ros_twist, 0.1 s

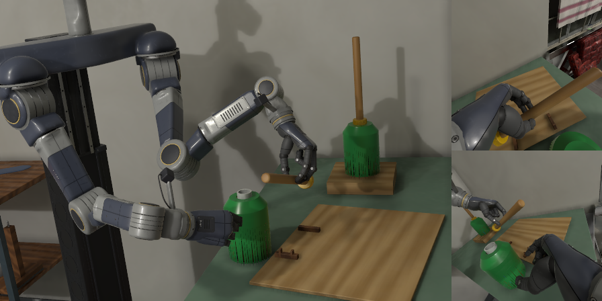R 513 -10 941, -48 71 -52, 83 55 0, 30, tips 15 16 125, 15 78 125, 6 44 74, -10 40 66, -21 39 60. L 556 204 995, 0 -41 -91, -96 -26 11, 17, tips 15 -30 124, 25 -61 125, 6 -61 125, -9 -41 57, -21 -41 52. Base. Camera 1451 -879 1491, -69 67 -28, 71 69 -11

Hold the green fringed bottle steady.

right_twist: {linear: {x: 0.000, y: 0.000, z: 0.000}, angular: {x: 0.00, y: 0.00, z: 0.00}}
right_gripper: {position: 0.030}
right_thumb: {thumb_x: 0.000, thumb_y: 0.000, thumb_z: 0.000}
right_index: {index_x: 0.000, index_y: 0.000, index_z: 0.000}
right_middle: {middle_x: 0.000, middle_y: 0.000, middle_z: 0.000}
right_ring: {ring_x: 0.000, ring_y: 0.000, ring_z: 0.000}
right_little: {little_x: 0.000, little_y: 0.000, little_z: 0.000}
left_twist: {linear: {x: 0.022, y: -0.115, z: 0.211}, angular: {x: -0.85, y: -0.32, z: 0.02}}
left_gripper: {position: 0.002}
left_thumb: {thumb_x: 0.000, thumb_y: 0.000, thumb_z: 0.000}
left_index: {index_x: 0.000, index_y: 0.000, index_z: 0.000}
left_middle: {middle_x: 0.000, middle_y: 0.000, middle_z: 0.000}
left_ring: {ring_x: 0.000, ring_y: 0.000, ring_z: 0.000}
left_little: {little_x: 0.000, little_y: 0.000, little_z: 0.000}
cmd_vel: {linear: {x: 0.000, y: 0.000}, angular: {z: 0.00}}
